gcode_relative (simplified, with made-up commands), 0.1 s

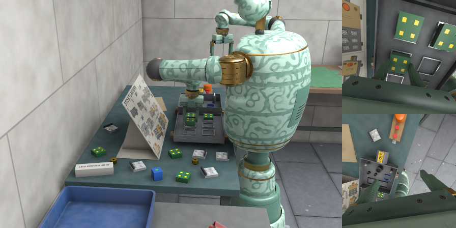R 419 -399 309, 1 0 -100, -50 -87 -1, 110. L 350 32 81, 1 6 -100, -87 -50 -4, 49. Base. Camera -505 1415 792, 53 -75 -39, -82 -58 0

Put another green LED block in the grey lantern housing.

T2 G91 G1 X-0.3 Y-1.8 Z-1.2 A0.0 B0.0 C0.0 S39.0
